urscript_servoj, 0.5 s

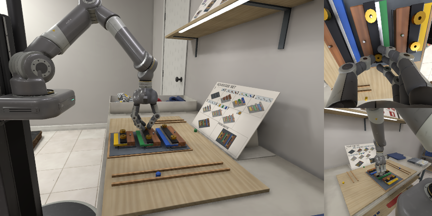R joints -51 41 -61 123 37 55 129, 504 4 74, 1 0 -100, -99 11 -1, 17, tips 0 -20 176, 30 7 177, 0 21 178, -30 7 177. Torso joints 733. Base. Camera 449 -776 341, 16 96 -23, 99 -16 4
servoj([-0.8976, 0.7204, -1.0682, 2.1404, 0.6452, 0.9662, 2.2517])
rq_move(227)
set_thumb([0.000, -0.020, 0.176])
set_index([0.030, 0.007, 0.177])
set_middle([0.000, 0.021, 0.178])
set_ring([-0.030, 0.007, 0.177])
set_torso([0.733])
set_base([0.000, 0.000, 0.0000])

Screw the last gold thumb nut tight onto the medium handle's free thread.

servoj([-0.8921, 0.7210, -1.0621, 2.1421, 0.6485, 0.9609, 2.2413])
rq_move(223)
set_thumb([0.000, -0.021, 0.176])
set_index([0.030, 0.009, 0.178])
set_middle([0.000, 0.022, 0.178])
set_ring([-0.030, 0.008, 0.177])
set_base([0.000, 0.000, 0.0004])
